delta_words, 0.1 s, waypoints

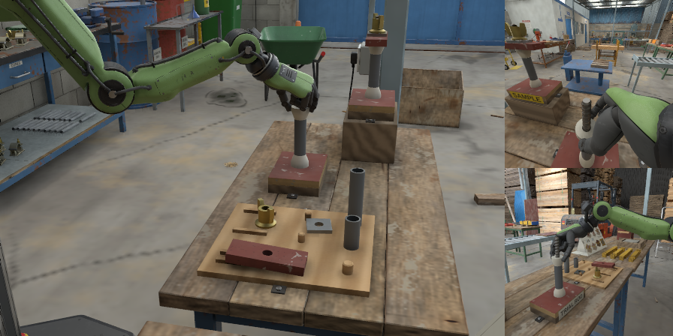R 108 353 1239, 15 85 51, 96 0 -28, 23, tips 14 21 124, 15 73 125, 6 45 63, -10 44 55. Base. Camera 530, -1 38 93, 100 1 0

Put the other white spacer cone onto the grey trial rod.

R right 1 down 1 tipaway 0 close 14t501503499i501497500m500500500r500500500 B500500500
